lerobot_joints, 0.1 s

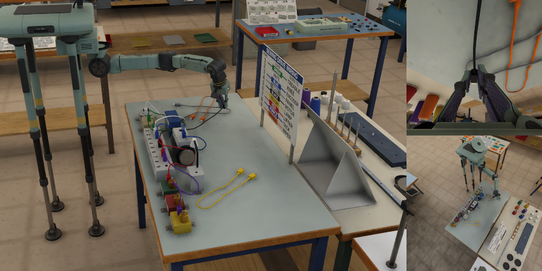R joints 10 95 80 54 -67 -109 -108, 822 -325 53, 24 29 -93, -77 64 0, 14. Torso joints 581. Base. Camera 289 -2402 1060, 18 86 -49, 98 -20 1
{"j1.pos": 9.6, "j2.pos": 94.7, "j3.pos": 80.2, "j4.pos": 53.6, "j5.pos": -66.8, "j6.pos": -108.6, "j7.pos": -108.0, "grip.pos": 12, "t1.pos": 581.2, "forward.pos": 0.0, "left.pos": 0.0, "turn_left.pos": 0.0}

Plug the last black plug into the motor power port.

{"j1.pos": 10.9, "j2.pos": 97.0, "j3.pos": 78.9, "j4.pos": 51.0, "j5.pos": -66.8, "j6.pos": -110.4, "j7.pos": -106.1, "grip.pos": 7, "t1.pos": 581.3, "forward.pos": 0.1, "left.pos": 0.0, "turn_left.pos": 0.0}
